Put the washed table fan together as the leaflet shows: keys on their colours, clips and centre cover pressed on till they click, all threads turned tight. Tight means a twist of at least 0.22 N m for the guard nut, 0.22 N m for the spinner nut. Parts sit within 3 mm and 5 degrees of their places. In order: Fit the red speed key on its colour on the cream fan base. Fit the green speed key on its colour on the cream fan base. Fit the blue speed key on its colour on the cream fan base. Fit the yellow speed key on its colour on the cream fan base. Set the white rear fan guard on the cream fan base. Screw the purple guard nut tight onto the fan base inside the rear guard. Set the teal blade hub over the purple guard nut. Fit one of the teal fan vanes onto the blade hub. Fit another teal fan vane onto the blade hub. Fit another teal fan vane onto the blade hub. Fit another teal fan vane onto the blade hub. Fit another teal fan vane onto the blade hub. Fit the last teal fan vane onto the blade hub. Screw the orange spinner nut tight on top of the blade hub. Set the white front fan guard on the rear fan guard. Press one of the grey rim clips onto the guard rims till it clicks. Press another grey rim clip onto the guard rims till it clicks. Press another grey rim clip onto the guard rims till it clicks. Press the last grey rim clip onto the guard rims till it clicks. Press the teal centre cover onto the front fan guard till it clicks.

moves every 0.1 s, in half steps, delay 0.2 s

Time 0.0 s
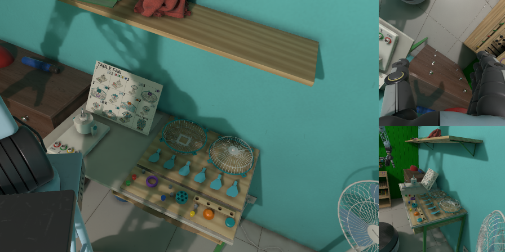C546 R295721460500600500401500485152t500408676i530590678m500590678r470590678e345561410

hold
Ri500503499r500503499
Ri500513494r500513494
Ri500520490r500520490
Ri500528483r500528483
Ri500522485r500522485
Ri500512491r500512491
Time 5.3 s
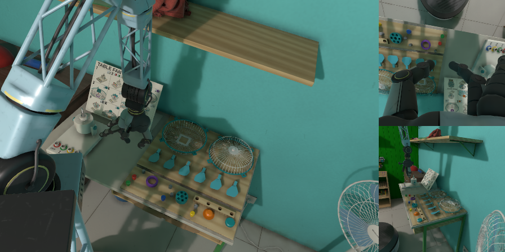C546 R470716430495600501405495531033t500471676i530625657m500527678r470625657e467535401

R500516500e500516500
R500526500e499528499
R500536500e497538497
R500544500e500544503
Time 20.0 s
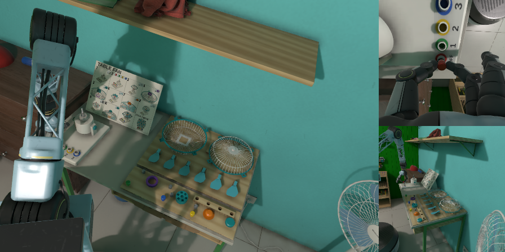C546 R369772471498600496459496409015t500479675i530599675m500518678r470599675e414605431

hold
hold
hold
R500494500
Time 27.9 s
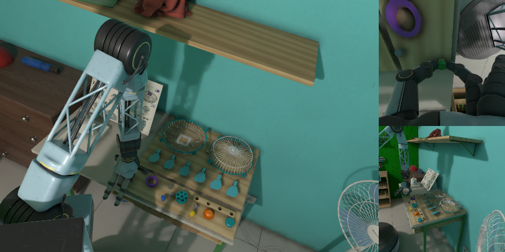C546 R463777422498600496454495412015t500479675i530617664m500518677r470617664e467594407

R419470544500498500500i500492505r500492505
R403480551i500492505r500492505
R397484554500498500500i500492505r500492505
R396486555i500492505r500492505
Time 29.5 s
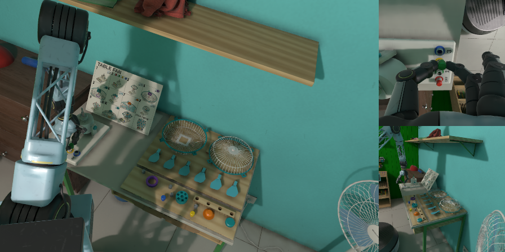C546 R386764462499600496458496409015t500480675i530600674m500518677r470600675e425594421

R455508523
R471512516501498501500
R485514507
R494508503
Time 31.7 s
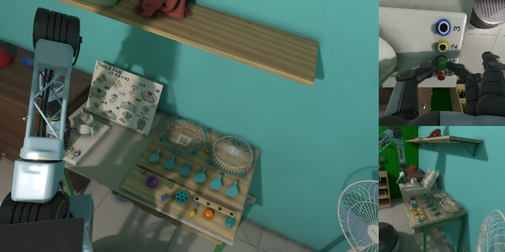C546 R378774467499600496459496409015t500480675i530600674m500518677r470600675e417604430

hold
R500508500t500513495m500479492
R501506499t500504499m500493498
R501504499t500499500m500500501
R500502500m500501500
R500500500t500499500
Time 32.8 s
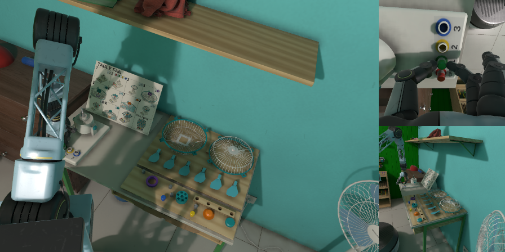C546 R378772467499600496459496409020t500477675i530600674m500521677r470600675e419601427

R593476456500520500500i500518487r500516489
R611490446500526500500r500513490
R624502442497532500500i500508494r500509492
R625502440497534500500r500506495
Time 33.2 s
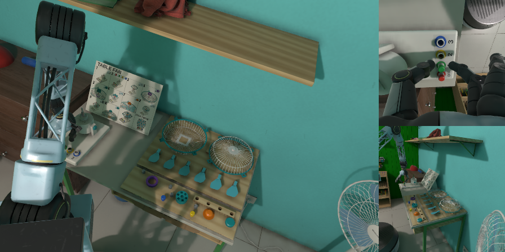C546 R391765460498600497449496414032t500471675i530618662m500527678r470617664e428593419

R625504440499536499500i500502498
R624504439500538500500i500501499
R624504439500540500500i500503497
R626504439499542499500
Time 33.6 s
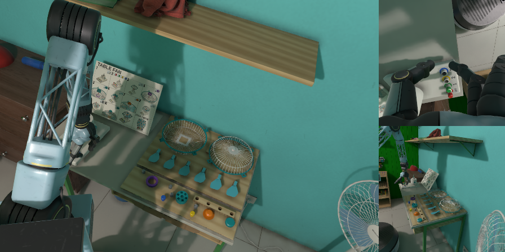C546 R419765447497600497428495431033t500471675i530622660m500527678r470625657e440588412

R626502439499544499500
R625504440499544499500
R626504439499544499500
R626504439499544499500
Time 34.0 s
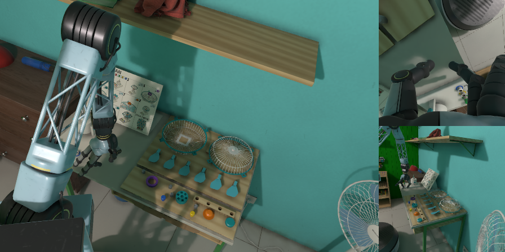C546 R441766436496600497412495453033t500471675i530622659m500527678r470624657e454586404

R624502439500544500500
R624502439501544499500e567500448
R619504443500544497500
R611504446499540499500
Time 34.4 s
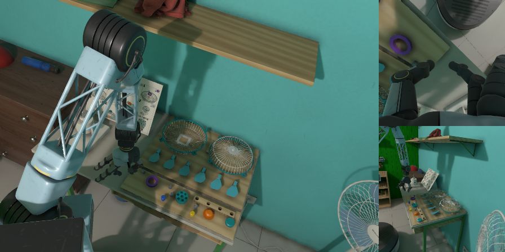C546 R470767422495600499401495486033t500471675i530622659m500527678r470624657e470586393

R601504451499538499500
R594502452499536499500
R580504461499534499500
R569504467500530500500
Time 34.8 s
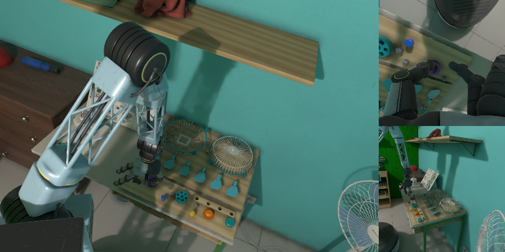C546 R491768412495600500401495514033t500471675i530622659m500527678r470624657e482587383

R558508472500526500500
R549510478500522497500
R531516485
R518518490500506500500
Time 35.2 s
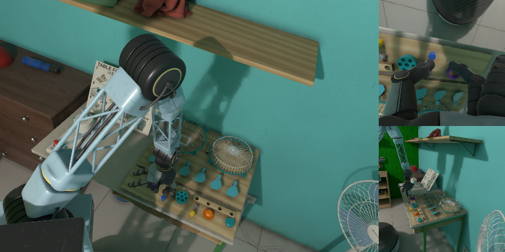C546 R502769406495600501405495530033t500471675i530622659m500527678r470624657e489589377

R507512496
R504504499500500500500
hold
hold
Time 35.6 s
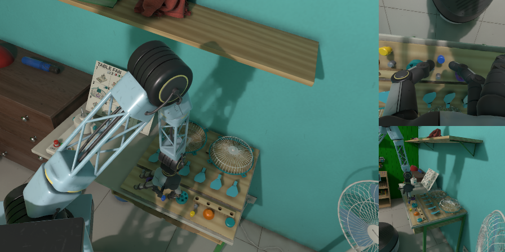C546 R506771404495600501406495535033t500471675i530622659m500527678r470624657e492591377

R499512501
R499524504501500499500
R499532504
R500530500
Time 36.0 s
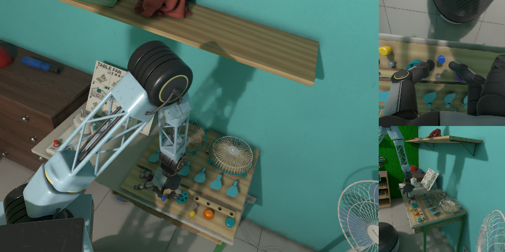C546 R506773405495600501406495534033t500471675i530622659m500527678r470624657e493593379

R499526499
R500520500t500501500i500502498m500499500
R500512500t500504500m500495500
R500506500t500508500m500496500
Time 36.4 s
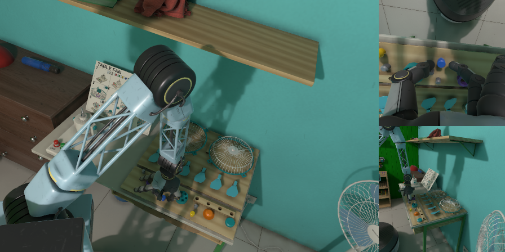C546 R506779405496600501406496534033t500471675i530622659m500527678r470624657e495597382

Rt500509500i500503497m500496500
R500502500t500504500m500496500
Rt500504500m500496500
Rm500496500
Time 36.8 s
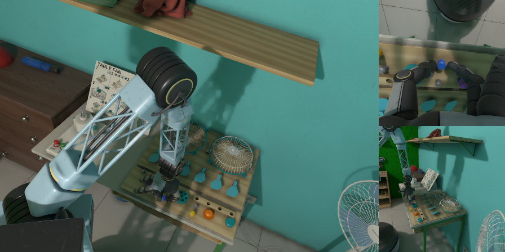C546 R506780405496600501406496534020t500478675i530621660m500522678r470624657e496598383

Rt500506498i500502498m500491497r500499501
Rt500512495i500499501m500481492r500495504
Rt500518492i500495504m500473487r500492507
R496490501500498500500t500517493i500493506r500492506
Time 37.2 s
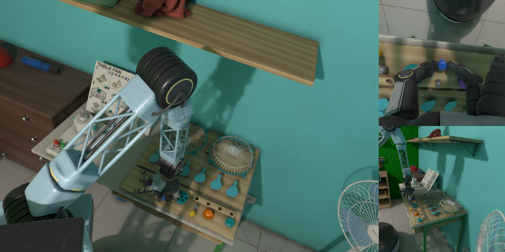C546 R506780405496600501406496534017t500479675i530620661m500520678r470624658e496598383

R490472504t500517493i500492506m500473488r500492506
R473460513500492500500i500493505r500492506
R447460526500482500500r500492505
R417470542500472500500i500499501r500492505
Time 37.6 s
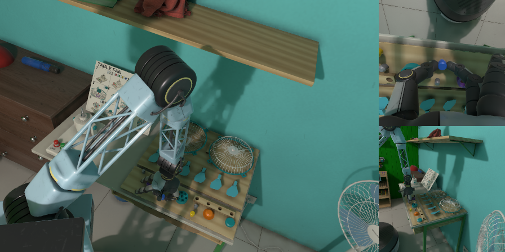C546 R504776406496600501405496532015t500480675i530610669m500519677r470613666e492594381

R393478552500466500500r500493504
R379486558499462501500r500492504
R372488563499460501500
R371488564500456500500r500494503
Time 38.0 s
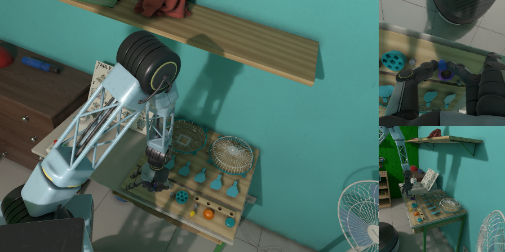C546 R484771416496600500401496510015t500480675i530608670m500519677r470604672e479589390

R369488563500452500500r500494503
R369488563500450500500e407492552
R371490564499450501500e412496545
R368488564500448503500e418498538
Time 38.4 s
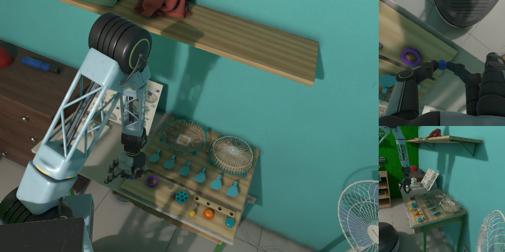C546 R461769427497600499402496482015t500480675i530608670m500519677r470597675e460587402

R368488564500448503500e430502532
R372488563501448501500e435504529
R376490561500450500500e444508529
R385490555500452500500e452510526
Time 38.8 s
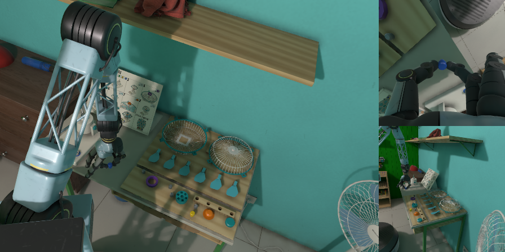C546 R432766441497600497417496444015t500480675i530608670m500519677r470595676e443587409

R395490551501454501500e461512523
R406492545500458503500e468514522
R419494541500460503500e473516522
R431498533500466500500e479516522
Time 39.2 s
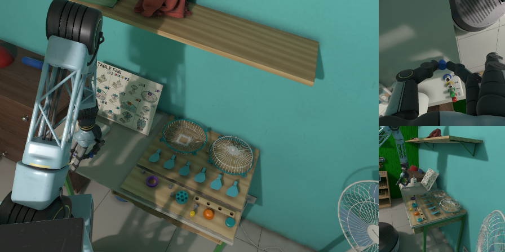C546 R410764452498600496439496421015t500480675i530608670m500519677r470595676e434589414

R442504528501470501500e482518521
R455508520501478501500e485518521
R470514513
R485514507
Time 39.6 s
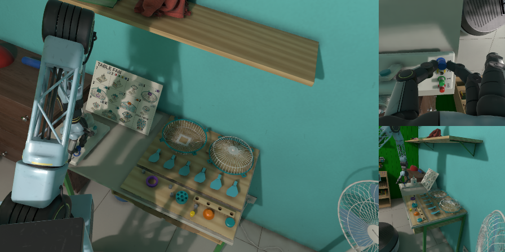C546 R398765458499600495458495409015t500480675i530608670m500519677r470595676e430593419

hold
R499502501
hold
hold
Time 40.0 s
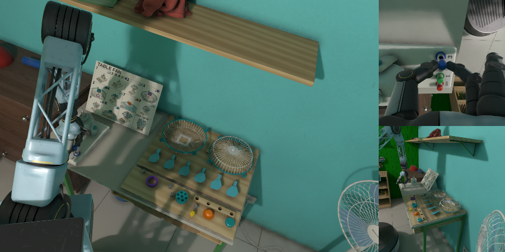C546 R396767459499600496459495409015t500480675i530608670m500519677r470595676e428594421

R501516501500498500500
R503532503
R501536501
R501526501
R501514499
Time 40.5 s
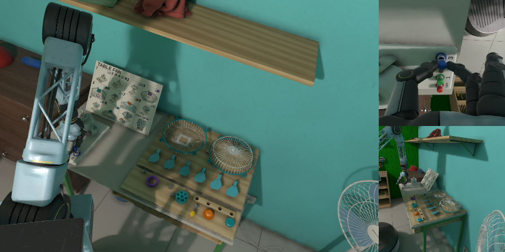C546 R396771459498600495460495409015t500480675i530608670m500519677r470595676e428598424

hold
hold
R500510500
R500516500
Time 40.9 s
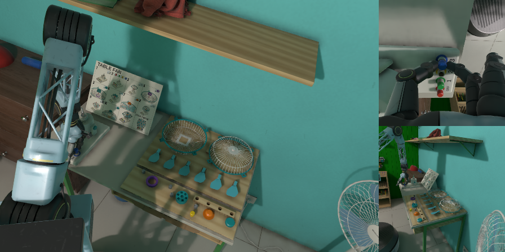C546 R396773459498600496460495409015t500481675i530608670m500519677r470595676e427599425

R500520500
R501518499
R501514499
hold
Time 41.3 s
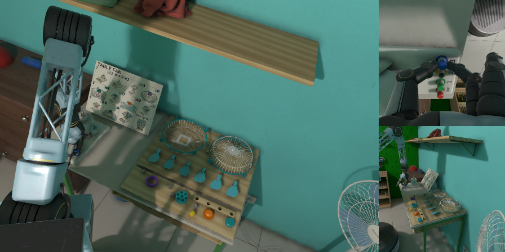C546 R396775459498600496460495409015t500481674i530608670m500519677r470595676e426600426

hold
R500506500t500508497m500486495
R500504500t500499500m500499500
R501502499m500501500
R501500499t500499500
R501498499t500499500
R500492500
R501472499t500496500m500503500
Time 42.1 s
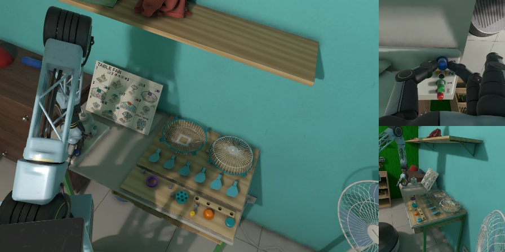C546 R396775459498600496460495409019t500479675i530608670m500522677r470595676e426600426

R506454497500502500500t500493500i500507495m500506500r500513493
R532448484500506500500t500492501i500512491m500506500r500517491
R563458469500512500500t500495501i500512491r500517490
R596476453500520500500i500509492m500501501r500516489
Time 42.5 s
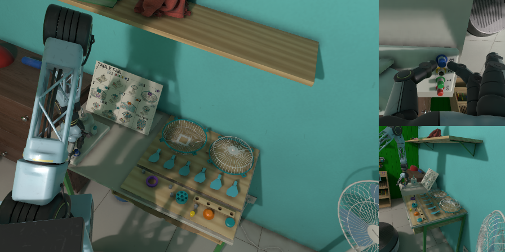C546 R398768458499600496458496409030t500473675i530614666m500526677r470605671e430594421

R614492443500524500500r500512491
R624502439500528500500i500505496r500510492
R626502439500530500500i500503497
R628502437499534499500r500503497
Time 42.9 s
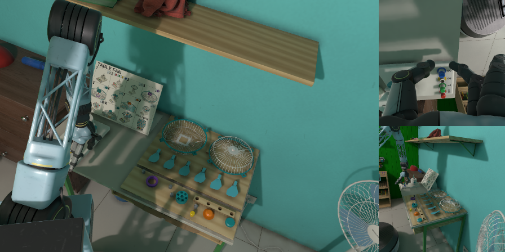C546 R416765449498600496447496416033t500471675i530619662m500528678r470621661e441588412

R628502437499536499500i500505496
R628504437499538499500i500505496
R628504437500538500500r500503497
R628504437500540500500i500505496
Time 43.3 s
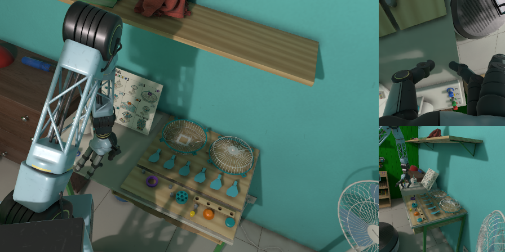C546 R442765436497600497428496431033t500471676i530619662m500527678r470622659e455586403

R626502436500542500500
R625502437499542499500
R626502439499542499500e567502442
R628504437499542499500r500504496e566506441
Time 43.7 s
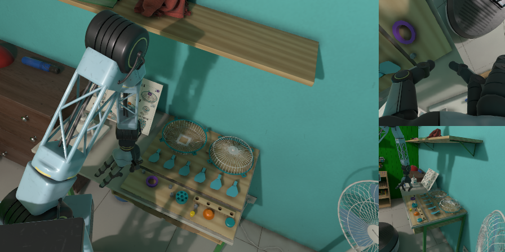C546 R467766424496600498411495454033t500471676i530624658m500527678r470622660e472586391

R626504436500542500500e566508435
R626504436500540500500e566510433
R625502437499540499500r500503497e560512433
R622502440499540499500e554514436
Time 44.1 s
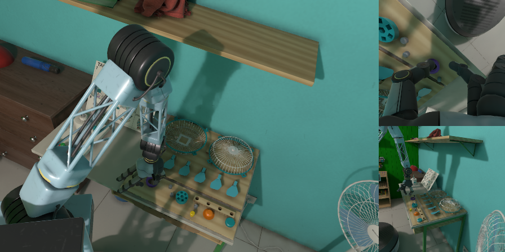C546 R493766411495600499402495482033t500471676i530624658m500527678r470622660e486587378

R615502445500538497500e549514441
R604504448500534497500e542514449
R593504453500532497500r500503497e536514457
R581504459500530500500e528514466
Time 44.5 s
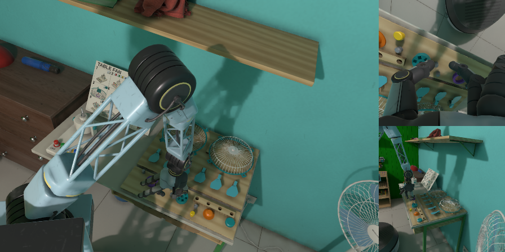C546 R517767399495600500401495509033t500471676i530624658m500527678r470621660e497590365

R573504465500528500500e525514474
R559508471500524500500r500503497e522516480
R549510475499520499500e520514486
R534514483500512497500r500503497e517516494
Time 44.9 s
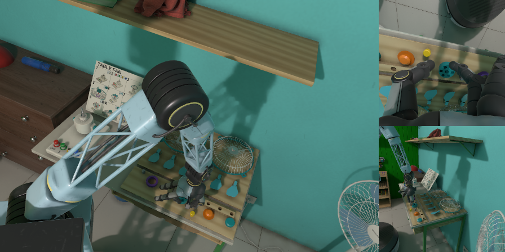C546 R534768390495600501405495531033t500471676i530623658m500527678r470620661e503594358

R521518490r500503497
Rr500503497
R503504500500500500500r500503497
Rr500503497
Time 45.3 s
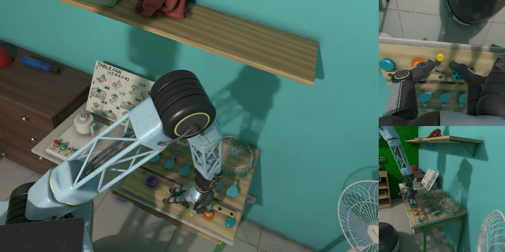C546 R540771388496600501407495536033t500471676i530623658m500527678r470617663e506597357

hold
Rr500505496
R497506500r500506495
R496518496
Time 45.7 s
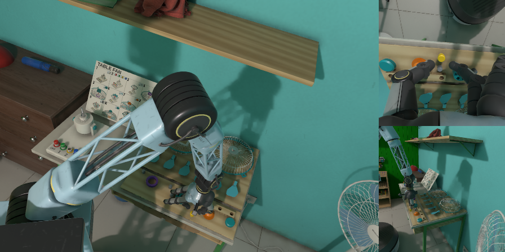C546 R540771388495600501407495537033t500471676i530623658m500527678r470615665e506597357

R496530496500502500500r500505496
R497534497r500505496
R499530499r500505496
R499524499r500503497
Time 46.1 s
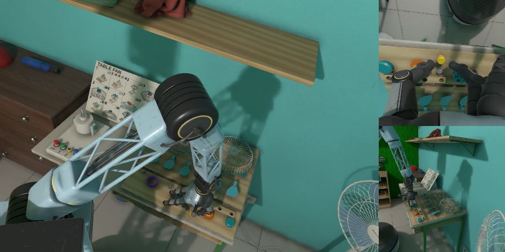C546 R539775387495600501407495537033t500471676i530623658m500527678r470620661e509600359

R499516499t500503501m500496500
R500508500t500506501m500494500
Rt500505500
R500502500t500506500m500494500
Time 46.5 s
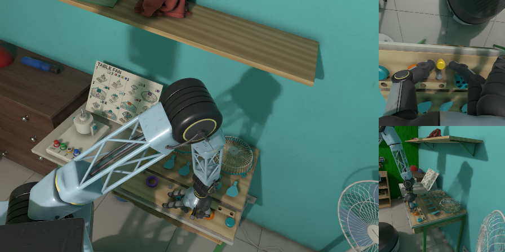C546 R539780387495600501407495537028t500473676i530623658m500525678r470624658e511603360

R500502500t500503499i500501499m500497499
Rt500508497i500499501m500488495r500496503
Rt500503499i500501499m500495498r500500501
Rt500510497i500499501m500485495r500496503
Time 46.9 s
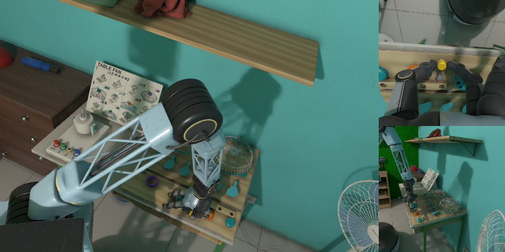C546 R539780387496600501407495537019t500477676i530623658m500520678r470624657e511603360

Rt500516494i500495504m500476490r500494505
R499496501t500519493i500491507m500472488r500492506
R494480503500498500500i500491507r500492506
R485464507500496500500i500492506r500492505
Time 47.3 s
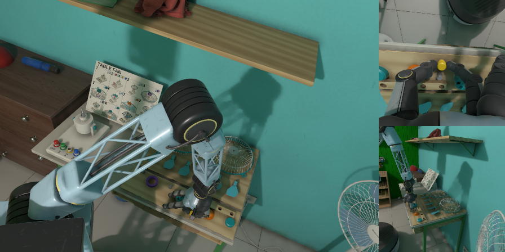C546 R539780387496600501407495537016t500479675i530619662m500518677r470619662e511603360

R458460520500490500500i500492505r500492505
R430466535500484500500i500492505r500492505
R400478551500478500500i500493504r500492505
R383486557500474500500i500493504r500492504
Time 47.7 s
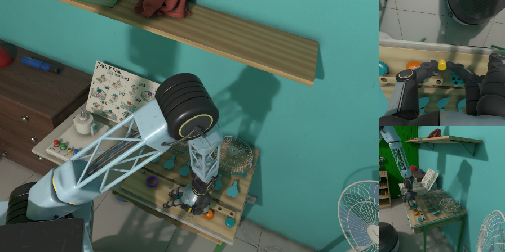C546 R533774390496600502406495533015t500480675i530609669m500518677r470609668e504596361

R372490563499472501500i500494503r500492504
R369490565499470501500i500495503r500493504
R369492565499468501500i500496502
R372492563500466500500i500496502r500496502
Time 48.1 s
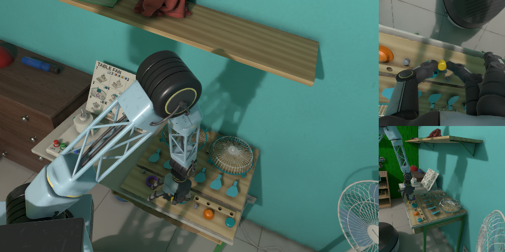C546 R510771402496600500401496515015t500480675i530601674m500518677r470599673e492591375

R372492563500464500500
R368492564501462501500e439490555
R369492565500460503500e441494549
R374492564500460503500e436494549
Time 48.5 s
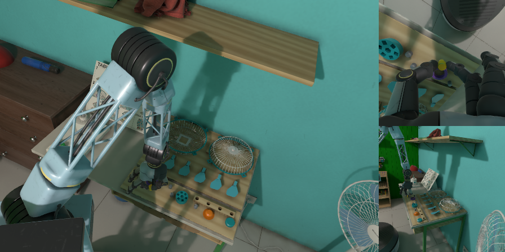C546 R481769416496600499401496488015t500480675i530597676m500518677r470595676e476588390

R371492564499460501500e427496552
R368492564500460500500
R369492565501460501500
R369492565501460501500
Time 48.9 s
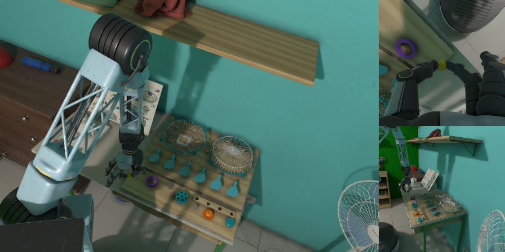C546 R458768427497600497407496464015t500480675i530597676m500518677r470594676e461587401

R368492564500460503500
R368492564500460503500
R371492564500462500500
R375492563500464500500
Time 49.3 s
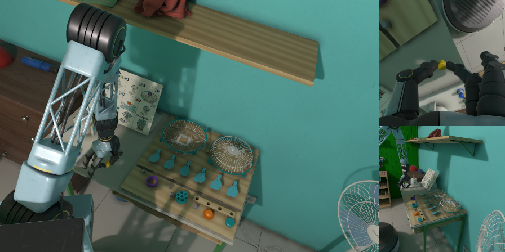C546 R428766442497600496423495436015t500480675i530597676m500518677r470594676e447588409

R383492557501466501500
R397494551501466501500
R410494544501470501500
R417498539500472503500
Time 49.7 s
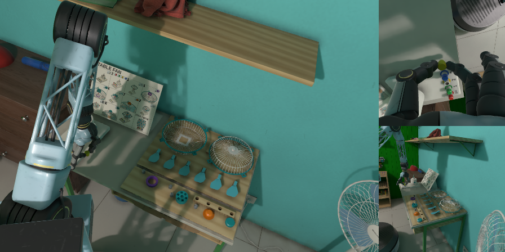C546 R405764454498600496441496419015t500480675i530597676m500518677r470594676e437592416

R431500533500476503500
R445504528500480500500
R461510520500486500500
R473516513
